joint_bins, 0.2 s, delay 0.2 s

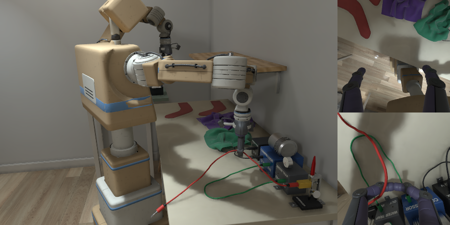R joints 102 72 -112 113 -78 -2 90, 307 -446 103, 0 0 -100, 76 65 0, 0, tips 0 -5 129, 0 5 129. L joints 143 17 -115 106 -68 46 -93, 344 159 344, 0 0 -100, 0 -100 0, 126, tips 0 75 146, 0 -74 147. Torso joints 527. Base. Camera -367 -1106 581, 47 83 -31, 86 -50 -5

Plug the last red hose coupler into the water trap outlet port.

128 110 130 141 133 129 169 0 128 128 128 128 128 128 127 128 128 129 129 127 129 255 128 128 128 128 128 128 129 128 128 128
